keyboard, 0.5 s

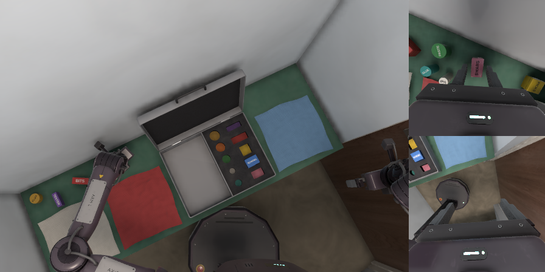R 503 976 43, 0 100 0, 97 0 24, 110. L -334 1269 137, -18 97 19, 73 0 69, 44. Base. Camera 2110, 0 98 18, 100 0 0

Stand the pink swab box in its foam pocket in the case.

L> f7 w1
